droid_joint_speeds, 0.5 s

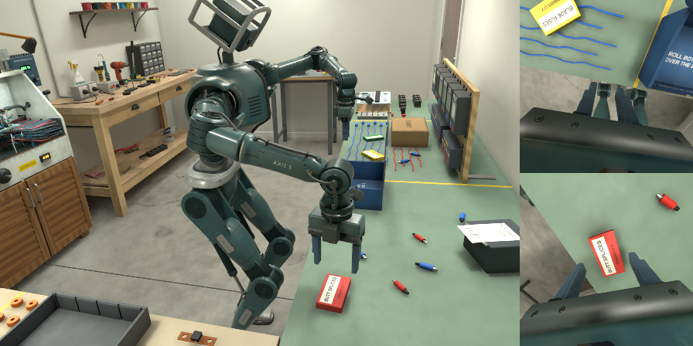R joints 104 73 -120 71 100 -76 -81, 445 -561 80, -1 0 -100, 97 -22 -1, 75. L joints 104 46 -107 114 -84 79 -116, 412 175 137, 0 0 -100, -3 -100 0, 32. Torso joints 371. Base. Camera 515 -1283 607, -28 88 -39, 96 27 -8

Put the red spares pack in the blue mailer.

[-0.08, -0.06, 0.03, -0.21, 0.07, 0.01, -0.33, 0.32, 0.00, 0.00, 0.00, 0.00, 0.00, 0.00, 0.00, 0.70, 0.000, 0.000, 0.000, 0.000]
